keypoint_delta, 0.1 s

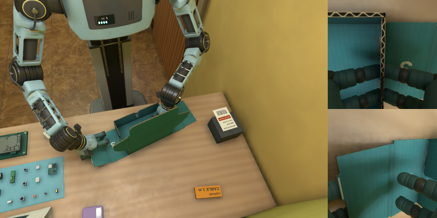R -184 902 321, 38 90 21, 78 -43 45, 35, tips 19 -25 110, 19 26 110, -19 25 110, -19 -26 110. L 101 891 469, 1 100 0, 87 0 49, 0, tips 19 6 107, 19 -7 107, -19 -6 107, -19 6 108. Base. Camera 915, 9 86 51, 99 -11 0

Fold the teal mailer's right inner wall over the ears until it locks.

R496482497518495511514486508t500500500i500501499m500500500r500499500 L499504501502501498502501498t500490493i500516486m500516484r500484486 B500500500
